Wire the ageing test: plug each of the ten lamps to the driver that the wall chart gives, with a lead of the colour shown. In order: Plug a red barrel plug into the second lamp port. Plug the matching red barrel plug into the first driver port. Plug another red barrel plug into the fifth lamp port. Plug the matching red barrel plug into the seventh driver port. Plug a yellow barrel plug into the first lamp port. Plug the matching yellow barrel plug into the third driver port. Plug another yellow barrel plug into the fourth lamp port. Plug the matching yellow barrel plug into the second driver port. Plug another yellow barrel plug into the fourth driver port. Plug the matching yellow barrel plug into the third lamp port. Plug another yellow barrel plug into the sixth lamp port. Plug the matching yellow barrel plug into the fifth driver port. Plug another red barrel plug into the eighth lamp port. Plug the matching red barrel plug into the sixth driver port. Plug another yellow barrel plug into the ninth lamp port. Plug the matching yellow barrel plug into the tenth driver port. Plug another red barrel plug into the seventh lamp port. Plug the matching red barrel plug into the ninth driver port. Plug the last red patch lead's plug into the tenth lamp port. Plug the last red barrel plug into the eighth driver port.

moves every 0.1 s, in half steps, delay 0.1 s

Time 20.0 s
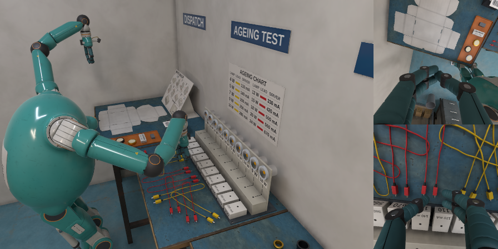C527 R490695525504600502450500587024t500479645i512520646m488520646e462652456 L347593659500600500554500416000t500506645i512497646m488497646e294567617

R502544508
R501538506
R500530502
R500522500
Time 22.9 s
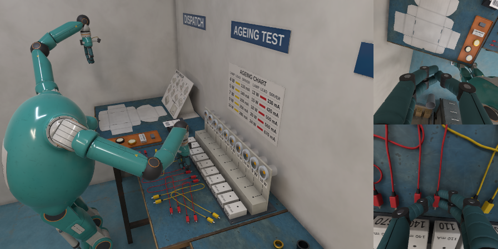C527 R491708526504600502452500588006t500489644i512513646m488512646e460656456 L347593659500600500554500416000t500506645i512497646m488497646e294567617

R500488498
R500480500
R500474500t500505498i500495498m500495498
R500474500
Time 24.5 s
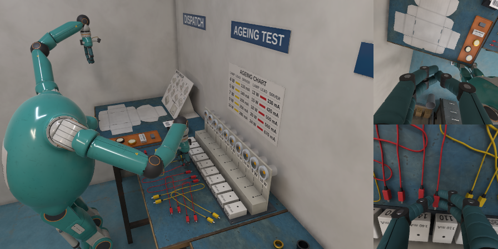C527 R491702525504600501452501588007t500489645i512512646m488512646e461653456 L347593659500600500554500416000t500506645i512497646m488497646e294567617

hold
R500498500
R498492500
R498482500502500500500
R491462498508498500500
R484444493512498500500
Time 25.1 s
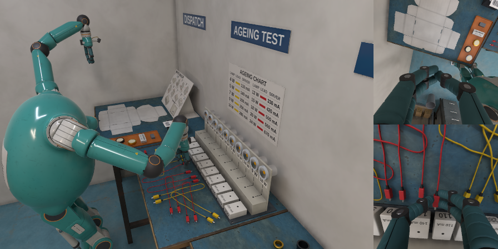C527 R491700525504600502452500588007t500489645i512512646m488512646e462653455 L347593659500600500554500416000t500506645i512497646m488497646e294567617

R471426487516500501500
R461412487520500500500e506460446
R452406485522498500500t500506497i500494498m500494498e504454440
R445406482523498502500t500508497m500493498
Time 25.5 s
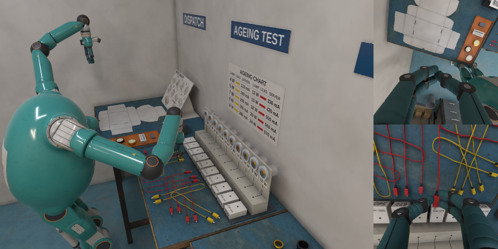C527 R485685524504599514451489587007t500489645i512512646m488512646e462648447 L347593659500600500554500416000t500506645i512497646m488497646e294567617

R444408483523498502500t500509496i500493497m500492497
R448406484525498501500i500492497
R454404483525498501500t500509496
R458400484523498502500
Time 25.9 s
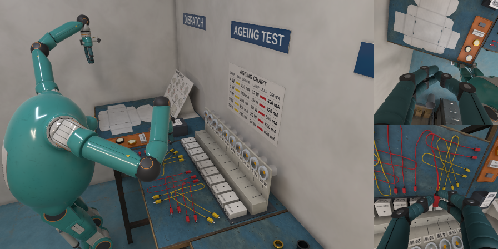C527 R472661520504594534450472582006t500489644i512512646m488512646e461641436 L347593659500600500554500416000t500506645i512497646m488497646e294567617

R467398486523498502500
R473396489525500501500
R478394490525500501500
R482394491523498502500
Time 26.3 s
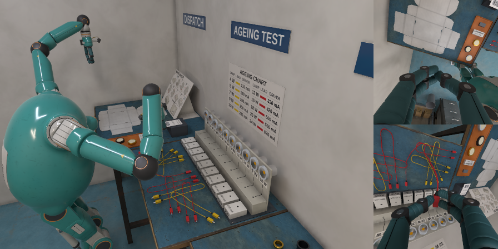C527 R466639518504586550450458576006t500489644i512512646m488512646e461634430 L347593659500600500554500416000t500506645i512497646m488497646e294567617

R488394492522498500500t500507497i500493498m500493497
R491392494524498499500t500509497m500492497
R493392495525498501500t500506498i500495498m500495498e509470513
R497392495525498501500e509468516
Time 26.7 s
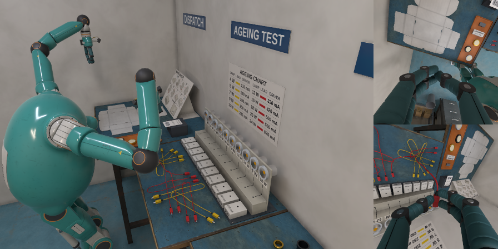C527 R463618517503578563449447568006t500489645i512512646m488512646e461627429 L347593659500600500554500416000t500506645i512497646m488497646e294567617

R499392494525498501500e509464515
R499392496524500499500e507460515
R497394496524500499500
R499392496524498499500
